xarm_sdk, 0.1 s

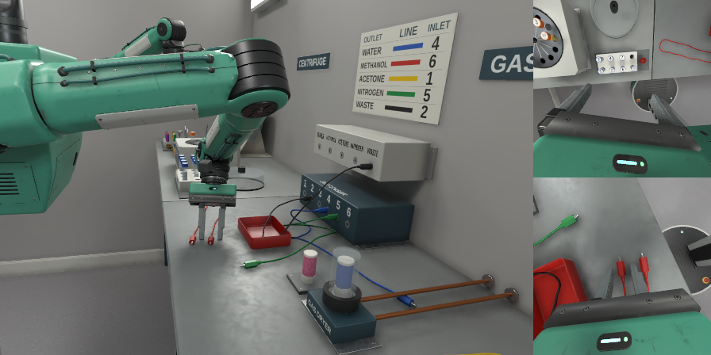R 442 -65 15, -12 -49 -86, -97 23 0, 31. L 402 397 309, 10 -2 -99, -25 -97 0, 110. Base. Camera 316 -828 360, 31 92 -25, 95 -30 6
right.set_servo_cartesian([442.0, -64.6, 15.5, 179.7, -30.4, -102.8])
right.set_gripper_position(243)
left.set_servo_cartesian([401.7, 397.4, 309.2, -179.7, -6.0, -14.5])
left.set_gripper_position(850)
base.move(0.0, 0.0, 0.0)

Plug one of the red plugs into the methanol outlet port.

right.set_servo_cartesian([443.0, -63.8, 14.7, 179.6, -30.5, -102.8])
right.set_gripper_position(4)
left.set_servo_cartesian([402.2, 397.3, 309.0, -179.8, -5.9, -14.5])
base.move(0.1, 0.0, 0.0)
